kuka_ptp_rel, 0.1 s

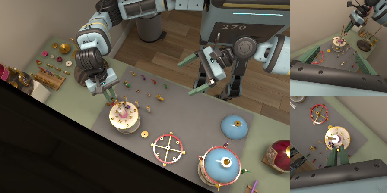R joints 56 79 -20 94 92 -90 -27, 460 -517 239, 27 22 -94, 60 -80 -2, 10. L joints 118 3 -89 106 -127 45 -124, 398 -232 341, 34 -80 -50, -92 -38 -1, 110. Torso joints 468. Base. Camera 792 -258 1051, -39 -14 -91, -14 99 -9

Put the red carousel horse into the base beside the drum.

R: PTP_REL {A1 0.08, A2 -0.40, A3 -1.37, A4 -0.97, A5 0.00, A6 0.69, A7 -2.10}
R: GRIP(7.6)
